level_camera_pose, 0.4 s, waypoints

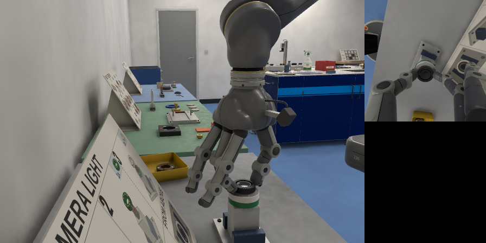R 112 243 540, 0 100 0, -89 0 -46, 36, tips 0 -31 175, 30 104 173, 0 29 178, -30 97 175. Base. Camera 376, -1 23 97, 100 2 0
R528561385500600500411500454036t500500500i500500500m500500500r500500500 B500500500

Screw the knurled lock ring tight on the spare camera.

R528561385500600500405500533021t500518494i500503498m500471489r500498501
